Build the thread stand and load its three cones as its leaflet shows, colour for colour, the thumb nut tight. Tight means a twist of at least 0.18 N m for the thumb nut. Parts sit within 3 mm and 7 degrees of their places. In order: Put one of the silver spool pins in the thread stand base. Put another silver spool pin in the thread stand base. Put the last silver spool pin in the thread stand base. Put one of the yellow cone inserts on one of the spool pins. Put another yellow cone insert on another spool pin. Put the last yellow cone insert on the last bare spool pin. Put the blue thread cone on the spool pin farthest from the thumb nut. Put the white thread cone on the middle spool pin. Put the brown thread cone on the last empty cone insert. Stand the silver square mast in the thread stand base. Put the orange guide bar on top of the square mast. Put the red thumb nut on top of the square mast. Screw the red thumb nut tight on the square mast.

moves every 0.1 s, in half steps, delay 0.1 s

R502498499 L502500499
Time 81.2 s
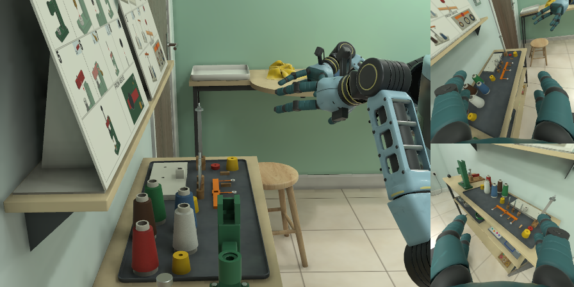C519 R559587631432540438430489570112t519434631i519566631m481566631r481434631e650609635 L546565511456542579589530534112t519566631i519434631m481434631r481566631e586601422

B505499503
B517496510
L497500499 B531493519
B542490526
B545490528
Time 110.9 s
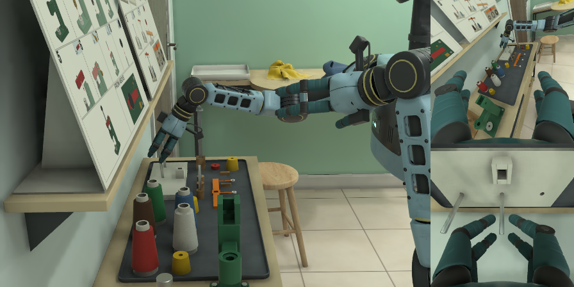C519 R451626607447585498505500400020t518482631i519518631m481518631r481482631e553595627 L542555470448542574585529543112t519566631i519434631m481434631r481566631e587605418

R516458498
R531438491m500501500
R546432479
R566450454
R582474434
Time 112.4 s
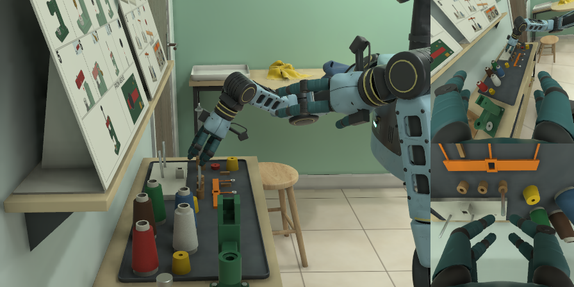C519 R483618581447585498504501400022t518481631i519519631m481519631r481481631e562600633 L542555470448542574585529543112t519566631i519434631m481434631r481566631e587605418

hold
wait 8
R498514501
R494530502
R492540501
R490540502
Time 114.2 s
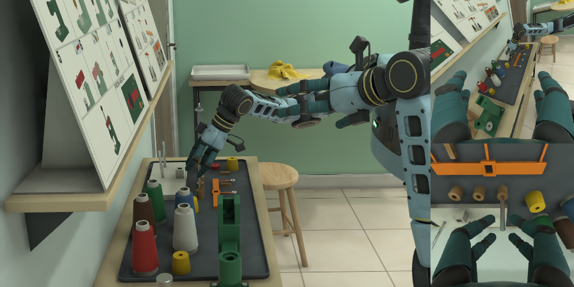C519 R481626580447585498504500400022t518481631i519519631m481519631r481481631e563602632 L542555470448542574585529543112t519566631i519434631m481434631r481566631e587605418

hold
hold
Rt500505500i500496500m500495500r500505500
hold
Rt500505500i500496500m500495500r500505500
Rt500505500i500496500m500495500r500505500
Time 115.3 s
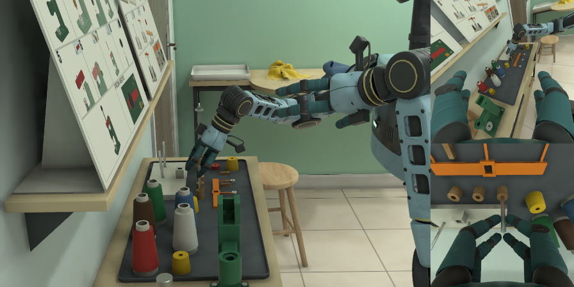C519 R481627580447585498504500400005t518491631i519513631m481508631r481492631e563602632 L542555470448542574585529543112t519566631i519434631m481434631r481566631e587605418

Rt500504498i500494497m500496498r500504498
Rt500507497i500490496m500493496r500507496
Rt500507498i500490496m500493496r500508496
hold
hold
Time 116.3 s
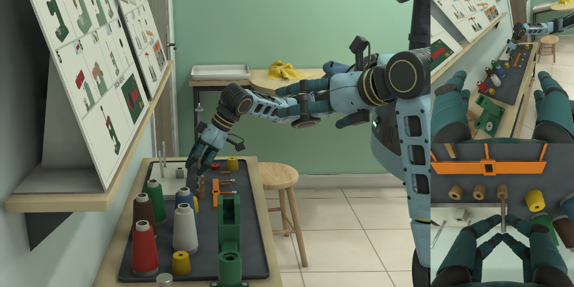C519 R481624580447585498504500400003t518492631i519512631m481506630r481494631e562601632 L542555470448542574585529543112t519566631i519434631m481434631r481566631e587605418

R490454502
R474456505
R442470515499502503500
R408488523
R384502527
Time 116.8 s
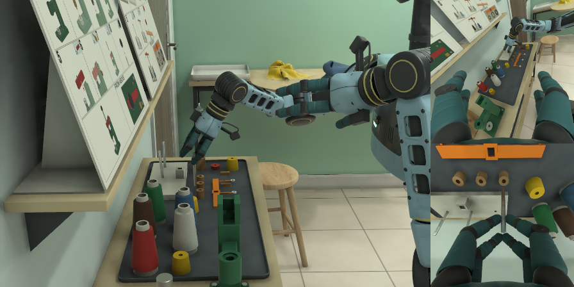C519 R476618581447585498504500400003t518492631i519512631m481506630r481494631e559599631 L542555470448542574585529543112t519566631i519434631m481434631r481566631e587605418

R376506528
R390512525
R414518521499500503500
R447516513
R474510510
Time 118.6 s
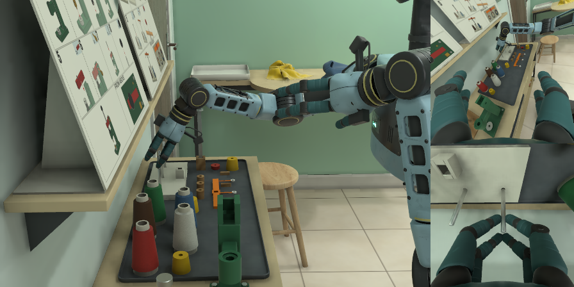C519 R452622586447585499504501400003t518492631i519512631m481506630r481494631e548595620 L542555470448542574585529543112t519566631i519434631m481434631r481566631e587605418

hold
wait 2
R500508500
R500516500t500506497i500492497
R500518500
hold
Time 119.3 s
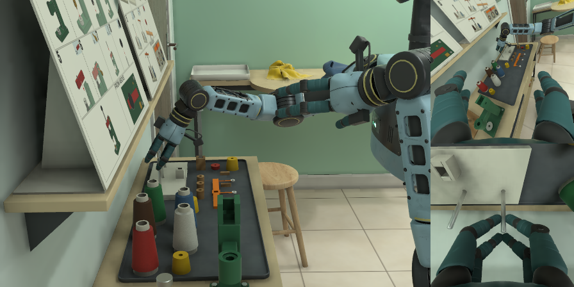C519 R452624586447585499504501400003t518492631i519512631m481506630r481494631e549596619 L542555470448542574585529543112t519566631i519434631m481434631r481566631e587605418

R503504501
hold
hold
Rt500504498i500494498m500495498r500505498
Rt500501499i500498499m500498499r500502499
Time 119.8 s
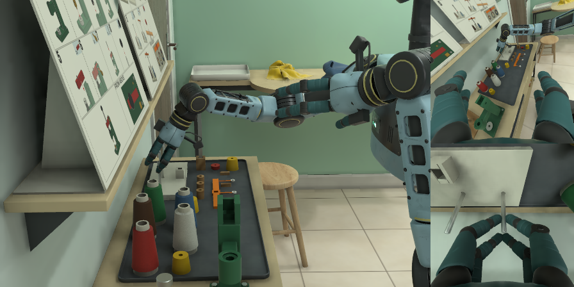C519 R452626586447585499504501400004t518492631i519512631m481506630r481494631e549597619 L542555470448542574585529543112t519566631i519434631m481434631r481566631e587605418

Rt500499500i500501500m500501500r500499500
Rt500497500i500503500m500503500r500497500
Rt500495500i500505500m500505500r500495500
Rt500491500i500508500m500509500r500490500
Ri500504500m500509500
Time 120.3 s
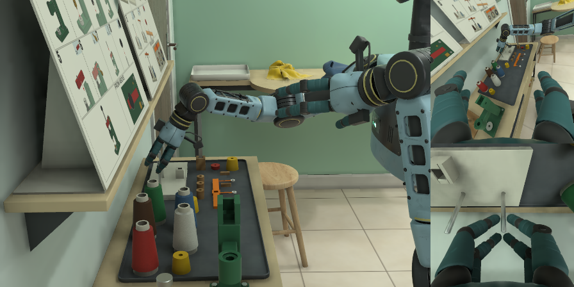C519 R452626586447585499504501400012t518488631i519516631m481510631r481490631e549597619 L542555470448542574585529543112t519566631i519434631m481434631r481566631e587605418

Ri500501499
Rr500497500
Ri500499500
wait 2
R507480502t500504500i500495500m500496500r500505500
R515462501
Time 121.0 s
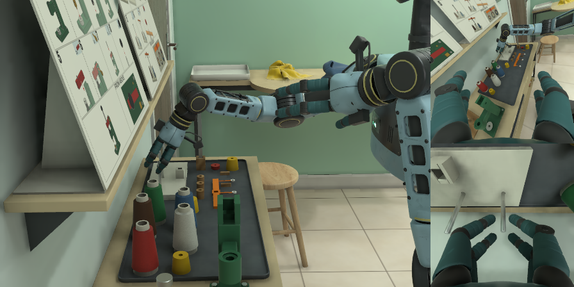C519 R452625586447585499504501400019t518483631i519518631m481517631r481483631e549596619 L542555470448542574585529543112t519566631i519434631m481434631r481566631e587605418

R528446500499500498500t500504500i500495500m500496500r500505500
R544448497t500504500i500495500m500496500r500505500
R565482491501500496500t500504500i500496500m500496500
R584526484500500494500t500503499i500495498m500496499r500505498
R592564477500500489500t500512495i500481491m500482492r500519491
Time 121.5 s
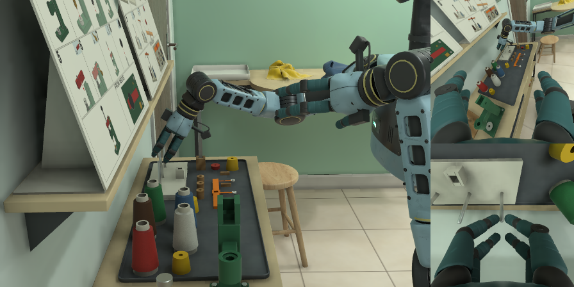C519 R459619586448585499504501400006t518489631i519511631m481512631r481490631e550595622 L542555470448542574585529543112t519566631i519434631m481434631r481566631e587605418

R590586471500498487500t500503499i500494498m500495498r500506498
R575588473500498487500t500508496i500486493m500486493r500514493
R560578478500498487500t500500501i500499500m500498500r500502500
R538552486499500492500t500506497i500490495m500488495r500511495
R521528492t500511495i500484491m500482491r500517491
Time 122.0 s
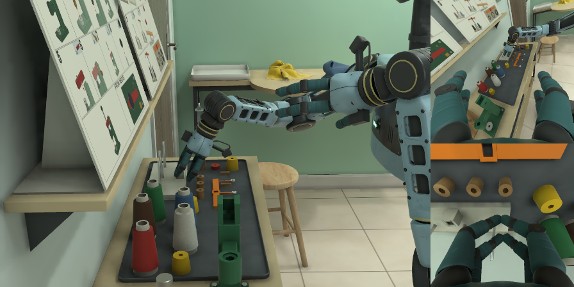C519 R474633581454589498504501400000t518492630i519505629m481507629r481495629e558602627 L542555470448542574585529543112t519566631i519434631m481434631r481566631e587605418

R509512497t500498502i500505503m500503502r500495502
Rt500497502i500506503
hold
hold
Rm500501500
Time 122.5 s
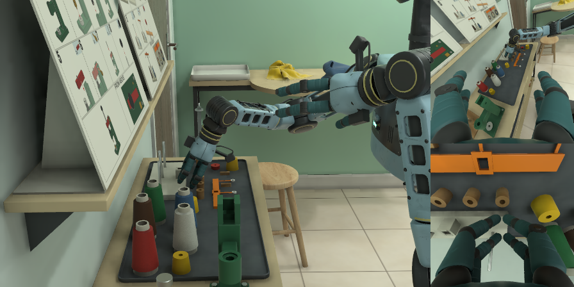C519 R475636580455589498504500400003t518490631i519509631m481509631r481491631e559604627 L542555470448542574585529543112t519566631i519434631m481434631r481566631e587605418

Ri500501500
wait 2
R502514499
R502528499
R502536499
R504532501
R511522500
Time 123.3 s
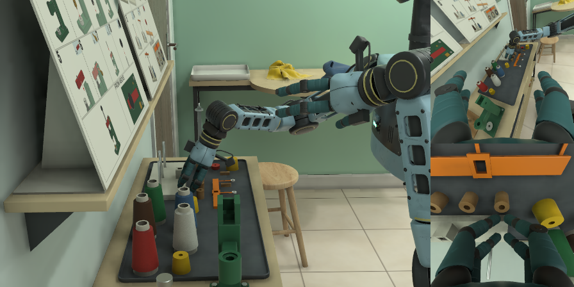C519 R475640580455589498504500400004t518490631i519510631m481510631r481490631e560605627 L542555470448542574585529543112t519566631i519434631m481434631r481566631e587605418

R518510502
R522504503
R527500503
R529500502
R533500503
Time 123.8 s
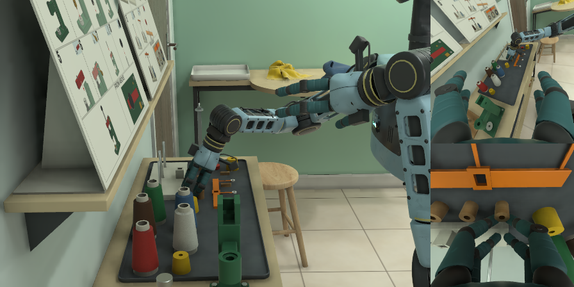C519 R478642580454589498504500400007t518488632i519512632m481510631r481490631e562606628 L542555470448542574585529543112t519566631i519434631m481434631r481566631e587605418

R539500501t501503499i500497499
R541500502i500495498
R539498503
R537500501t501505498i500494498
R537500501i500494497
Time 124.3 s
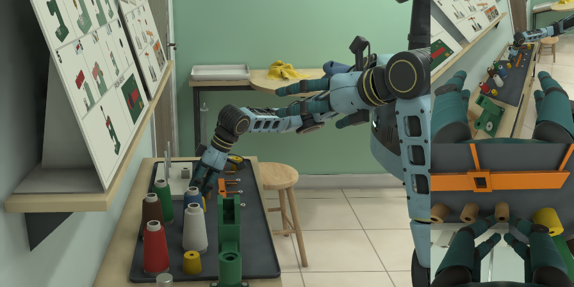C519 R484642580454589498504500400010t518487632i519513632m481510631r481490631e566606632 L542555470448542574585529543112t519566631i519434631m481434631r481566631e587605418

R535500502i500493497
R528500500t502506498i500492497
Ri500492497
R513498500t502507498i500491497
Rt501507497
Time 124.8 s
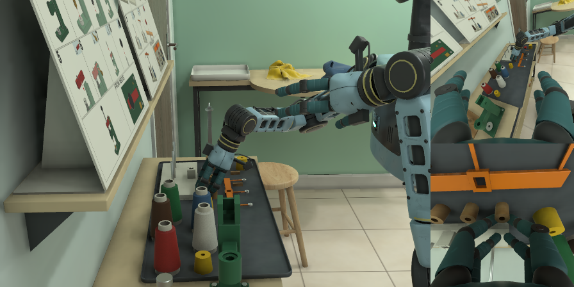C519 R488642581454589498504500400009t519488632i519513632m481510631r481490631e568606633 L542555470448542574585529543112t519566631i519434631m481434631r481566631e587605418

Ri500490496
Rt501508497
Rt501508497i500489496
hold
Rt501509496i500489495
Ri500488495
hold
Rt501509496i500488495
Rt501510496
Ri500487495
hold
Rt501504496i500493495m500506500r500493500
R503488501t501490497i500506496m500518500r500482500
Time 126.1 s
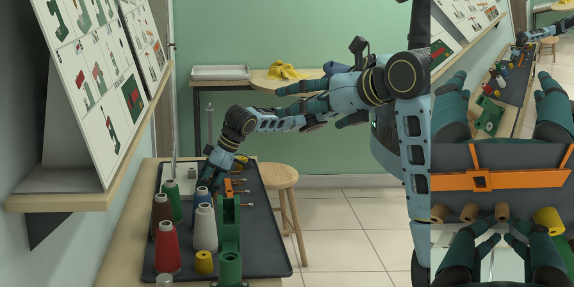C519 R488642581454589498504500400007t519489631i519512632m481510631r481490631e568606633 L542555470448543574585529543112t519566631i519434631m481434631r481566631e587605418

R497476499t501484498i500513497m500520500r500480500
R488456496500498500500t500483499i500515498
R480448486499498498500t499488501i500513501
R483450459501494496500t499495502i500509502
R494458430500490494500
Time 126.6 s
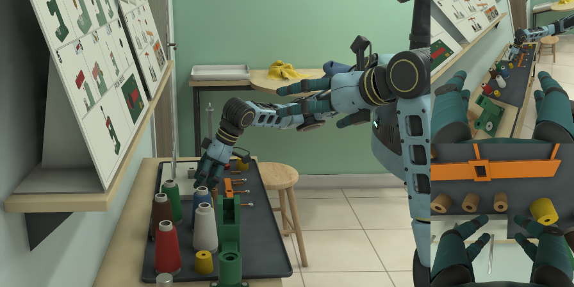C519 R486636579455589498505500400042t519469630i519528629m481530631r481470631e566604632 L542555470448542574585530543112t519566631i519434631m481434631r481566631e587605418

R504470418500482489500
R509480420502476487500
R510490428502476487500
R509496437502478489500
R507500455
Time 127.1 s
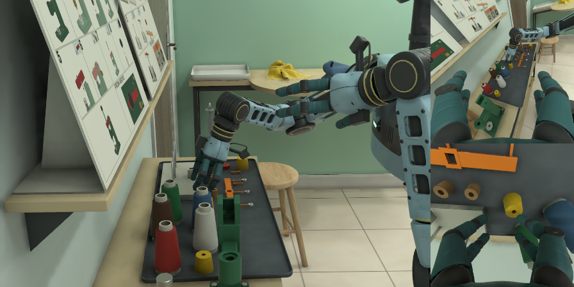C519 R486632565462592494517500401046t518469631i519531631m481531631r481469631e557604623 L542555470448542574585529543112t519566631i519434631m481434631r481566631e587605418

hold
hold
hold
hold
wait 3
R498518501
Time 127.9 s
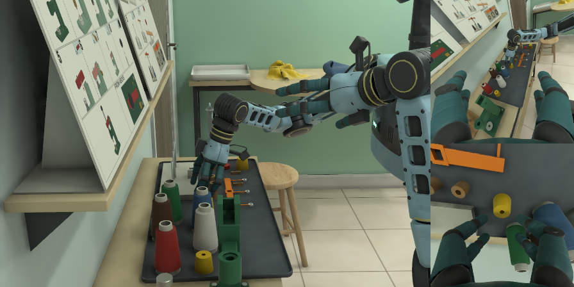C519 R487632560465593492522500402046t518469631i519531631m481531631r481469631e554604619 L542555470448542574585529543112t519566631i519434631m481434631r481566631e587605418

R494538500
R491548499
R491544499
R496530499
hold
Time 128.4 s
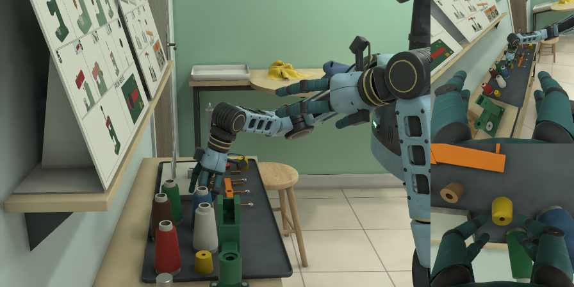C519 R485638560465593492522500402046t518469631i519531631m481531631r481469631e555606619 L542555470448542574585529543112t519566631i519434631m481434631r481566631e587605418

hold
hold
hold
Rt500506500i500495500m500494500r500506500
Rt500512500i500488500m500488500r500512500
Rt500512500m500488500r500512500
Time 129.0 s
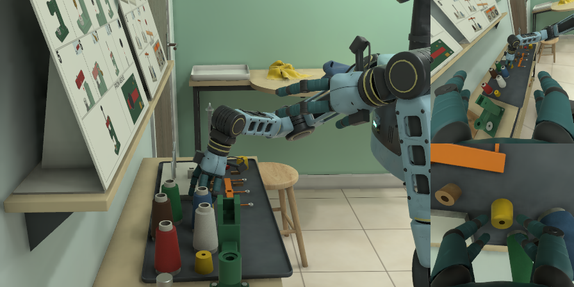C519 R485640560465593492522500402040t518472631i519529631m481528631r481472631e555606619 L542555470448542574585529543112t519566631i519434631m481434631r481566631e587605418

Rt500503499i500496500m500496499r500505499
Rt500504498i500492498m500494498r500507498
Rt500507497i500487496m500490496r500510496
Rt500508498i500487496
Rt500510497i500485495m500492497r500508497
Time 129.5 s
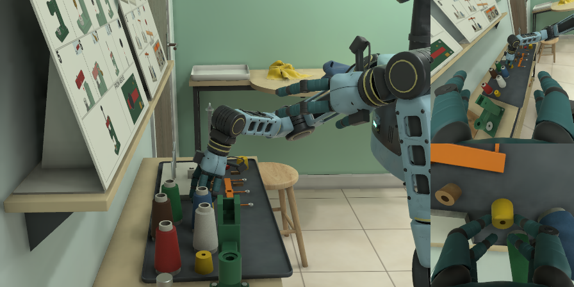C519 R485640560465593492522500402029t518478631i519523631m481515629r481486629e555606619 L542555470448542574585529543112t519566631i519434631m481434631r481566631e587605418

Rt500510498i500486496
Rm500498500
Rr500501500
hold
hold
R500476506500502500500
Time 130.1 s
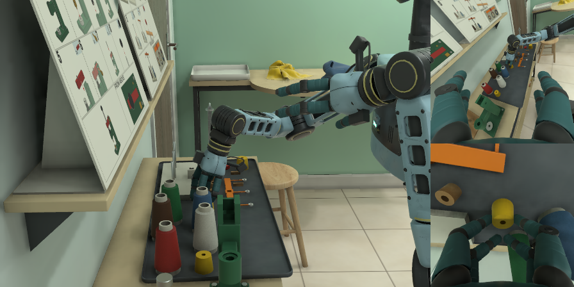C519 R485640560465593492522500402029t518479631i519523631m481510627r481491627e555606619 L542555470448542574585529543112t519566631i519434631m481434631r481566631e587605418

R496454518498506501500
R484438549498512501500
R473434578497518499500
R461434602499524498500
R454432613499526498500
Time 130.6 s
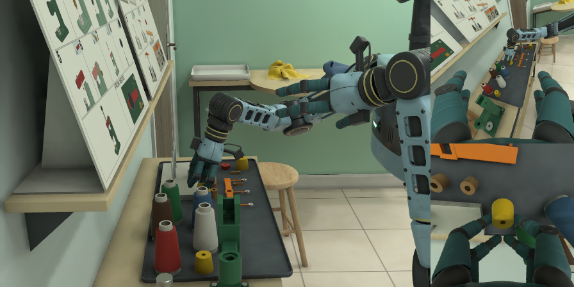C519 R482631567464593494515499401029t518479631i519523631m481510627r481491627e554604621 L542555470448542574585529543112t519566631i519434631m481434631r481566631e587605418

R448434613500526500500
R444434610500526500500
R440436609500524500500
R437440608500522500500
R436446604501518502500
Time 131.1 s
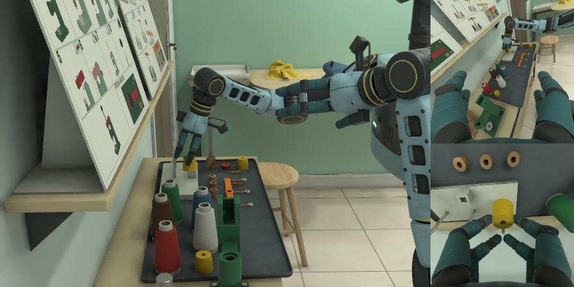C519 R472619588465594499499499400029t518479631i519523631m481509627r481491627e553596626 L542555470448542574585529543112t519566631i519434631m481434631r481566631e587605418

R440456599501516502500
R448472585501514502500
R457486569501512502500
R472494546501510502500
hold
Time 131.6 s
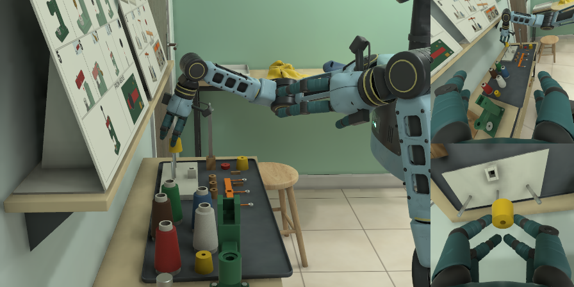C519 R461612606465594502489498401029t518479631i519523631m481509627r481491627e549589625 L542555470448542574585529543112t519566631i519434631m481434631r481566631e587605418

hold
hold
hold
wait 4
R504506501
R504512501503500501500
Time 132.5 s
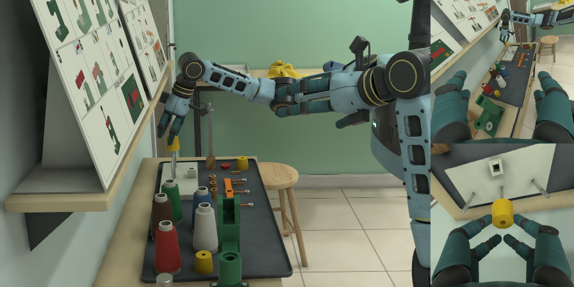C519 R459612608464593503487499401029t518479631i519523631m481509627r481491627e548588625 L542555470448542574585529543112t519566631i519434631m481434631r481566631e587605418

R504518501
R503522501
R503532501
R503546501
R503564501
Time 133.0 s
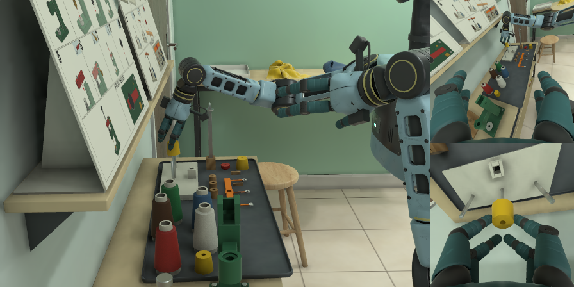C519 R459617608464593504487500401029t518479631i519523631m481509627r481491627e549589626 L542555470448542574585529543112t519566631i519434631m481434631r481566631e587605418

R503576501
R503580501
R502574499
R502560499
R502544499
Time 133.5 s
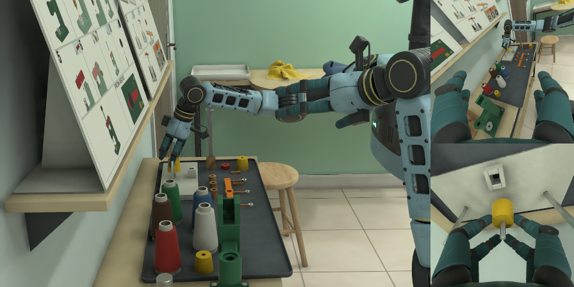C519 R459631608464593505487500401029t518479631i519523631m481509627r481491627e552594625 L542555470448542574585529543112t519566631i519434631m481434631r481566631e587605418

R503526501
hold
hold
hold
R502500499
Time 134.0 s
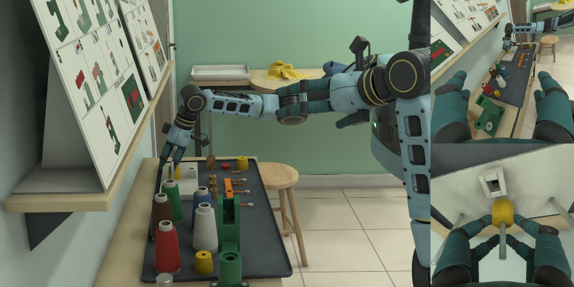C519 R459635608464593504487500401029t518479631i519523631m481509627r481491627e552596625 L542555470448542574585529543112t519566631i519434631m481434631r481566631e587605418

hold
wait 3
Rt500504499i500492498
Rt500501500i500501500
Rt500498500i500502500m500502500r500498500
Rt500496500i500504500m500505500r500495500
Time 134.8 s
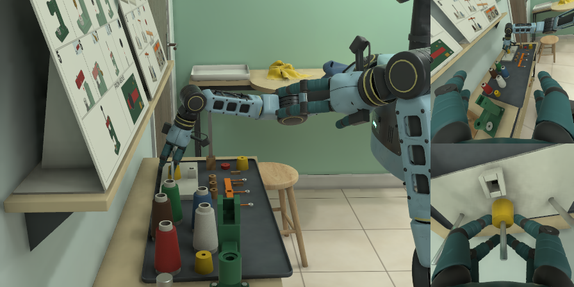C519 R459635608464593504487500401031t518478631i519525631m481510627r481491627e552596625 L542555470448542574585529543112t519566631i519434631m481434631r481566631e587605418

Rt500491500i500509500m500514502r500485502
Ri500508500m500516503r500484503
Rt500496500i500502500m500514503r500486503
Rm500509502r500491502
Rm500505501r500494501
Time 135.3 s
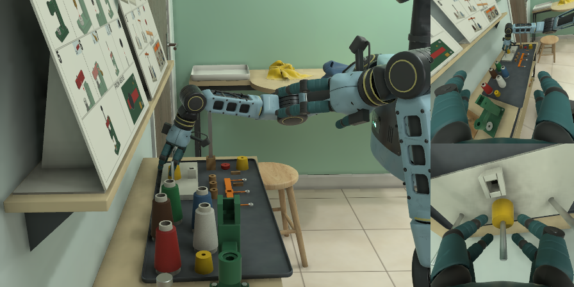C519 R459635608464593504487500401046t518469631i519532631m481526630r481475630e552596625 L542555470448542574585529543112t519566631i519434631m481434631r481566631e587605418

hold
Rm500502500
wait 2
R506474500t500499500i500501500m500501500r500498500
R517450500m500501500
R547438500500506500500
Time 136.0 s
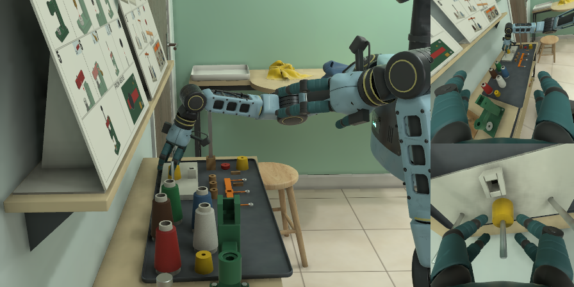C519 R460633608464593505487500401046t518469631i519531631m481530631r481470631e553596626 L542555470448542574585529543112t519566631i519434631m481434631r481566631e587605418

R580446503500510500500
R611470513501516502500
R629494525501518502500
R637512544501520502500
R639518560500520500500
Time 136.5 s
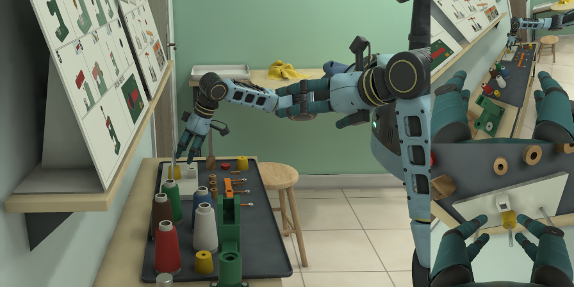C519 R479627611462592508477500403046t518469631i519531631m481531631r481469631e566597639 L542555470448542574586529543112t519566631i519434631m481434631r481566631e587605419

R634518577500522500500
R628512587500522500500e629402591
R617506593502522499500e618340583
R608500591502520499500e596272559
R595502580502520499500e569266526
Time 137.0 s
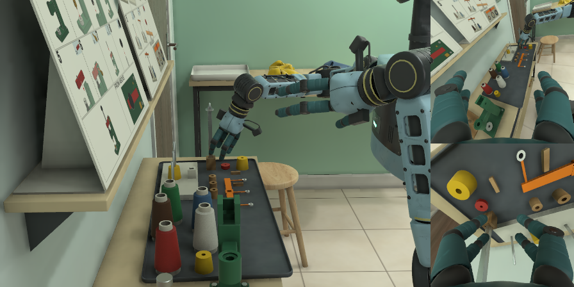C519 R502630628462591515463500407047t518469631i519531631m481531631r481469631e590576656 L542555470448542574586529543112t519566631i519434631m481434631r481566631e587605419

R582508568500520500500e549304499
R561510550499518498500e529370487
R538508533e517430489
Re506468493
hold
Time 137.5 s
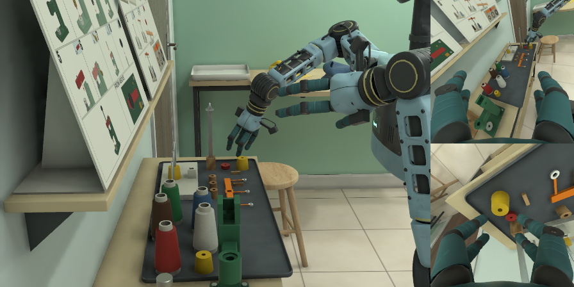C519 R513631637464591519455500411047t518469631i519531631m481531631r481469631e596551656 L542555470448542574585529543112t519566631i519434631m481434631r481566631e587605418

hold
hold
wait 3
R500520500
R496538501501500502500
R494548502
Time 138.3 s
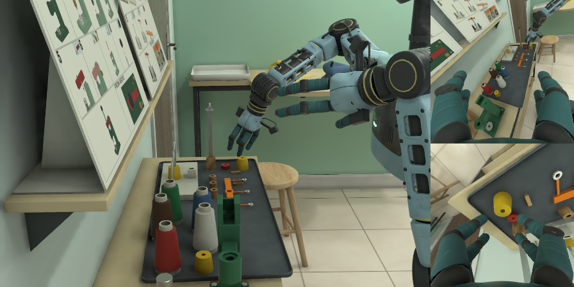C519 R513632637464592519454500411047t518469631i519531631m481531631r481469631e596549655 L542555470448542574585529543112t519566631i519434631m481434631r481566631e587605418

R494544502
R496530501
hold
hold
hold
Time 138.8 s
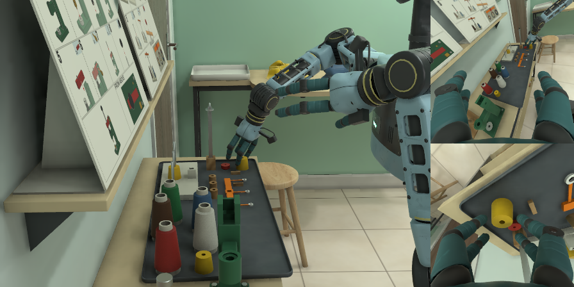C519 R512639638464591519454500411047t518469631i519531631m481531631r481469631e594556657 L542555470448543574585529543112t519566631i519434631m481434631r481566631e587605418

hold
Rt500506500i500494500m500494500r500505500
Rt500512500i500488500m500488500r500511500
Rt500512500i500488500m500488500r500511500
Rt500503499i500496499m500497499r500503499
Rt500504498i500492497m500494498r500506498
